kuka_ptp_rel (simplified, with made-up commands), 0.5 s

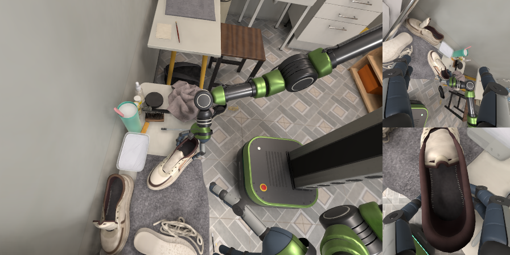R joints -14 41 35 52 -81 31, 697 65 661, 38 43 -82, 75 -66 0, 72, tips 0 -45 145, 12 45 147, -12 43 146. L joints 30 29 109 77 -88 113, 653 330 1027, 66 -34 -67, 23 -76 61, 126, tips 0 75 145, 12 -74 147, -12 -74 147. Torso joints 478. Camera 753 314 1400, -8 -44 -90, -99 -6 12

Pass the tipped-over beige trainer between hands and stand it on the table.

R: PTP_REL {A1 0.02, A2 -0.24, A3 0.47, A4 -0.02, A5 -0.12, A6 0.15}
R: GRIP(95.7)
R: SET_thumb({thumb_x 0.0, thumb_y -10.9, thumb_z 1.0})
R: SET_index({index_x 0.0, index_y 12.8, index_z 0.3})
R: SET_middle({middle_x 0.0, middle_y 14.7, middle_z -0.1})
L: PTP_REL {A1 0.00, A2 -0.07, A3 0.18, A4 0.02, A5 -0.02, A6 0.07}
